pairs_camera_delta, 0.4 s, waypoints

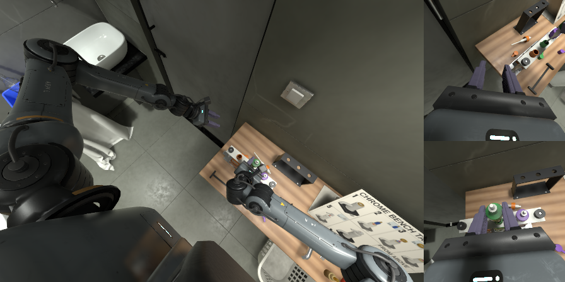R 192 98 700, 52 -34 78, 74 64 -21, 34. L 22 -95 771, 74 23 63, -2 95 -32, 38. Base. Camera 1815, 0 -32 -95

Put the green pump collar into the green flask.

R: position x=+0 y=+17 z=+48 grip=-8 | L: position x=+0 y=+0 z=+0 | base forward=+0 left=+0 turn_left=+0.0
